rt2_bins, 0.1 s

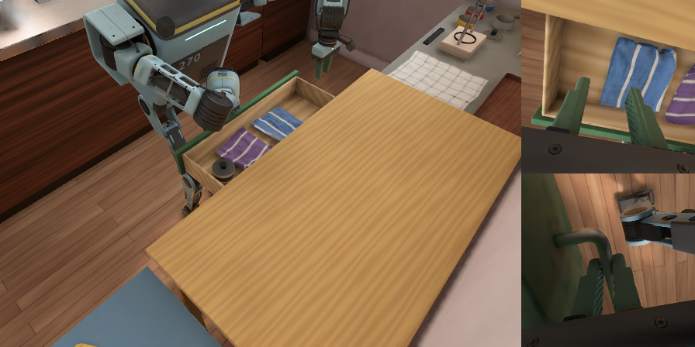R 159 50 769, -2 0 -100, -100 -1 2, 12. L 421 305 993, -1 2 -100, 0 -100 -2, 38. Base. Camera 988 -658 1745, -42 47 -78, 74 68 1

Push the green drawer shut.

0 143 128 128 128 125 128 255 128 128 128 128 128 128 167 128 128 128
